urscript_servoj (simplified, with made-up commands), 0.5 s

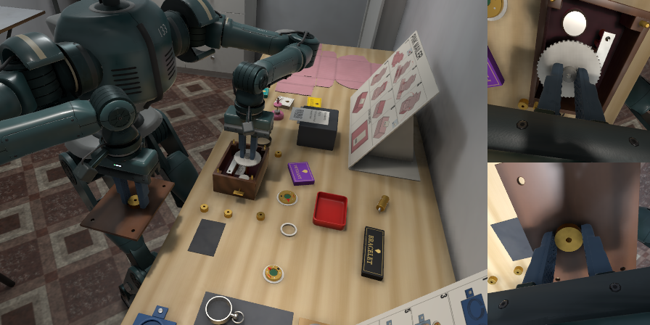R joints 99 62 -91 135 -82 92 -41, 319 -215 133, 0 -1 -100, -92 -40 0, 29. L joints 79 35 -80 120 -96 98 18, 361 95 87, 0 0 -100, -92 -40 0, 15. Torso joints 328. Base. Camera 804 -472 646, -48 60 -63, 77 64 2
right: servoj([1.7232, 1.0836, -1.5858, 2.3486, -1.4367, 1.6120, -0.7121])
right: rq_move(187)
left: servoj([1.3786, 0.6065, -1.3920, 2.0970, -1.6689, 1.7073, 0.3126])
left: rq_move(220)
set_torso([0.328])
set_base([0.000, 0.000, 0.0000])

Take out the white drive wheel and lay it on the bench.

right: servoj([1.7162, 1.0833, -1.5908, 2.3499, -1.4467, 1.6065, -0.7112])
right: rq_move(255)
left: servoj([1.4538, 0.6759, -1.3473, 1.9452, -1.5971, 1.7441, 0.0997])
left: rq_move(255)
set_torso([0.332])
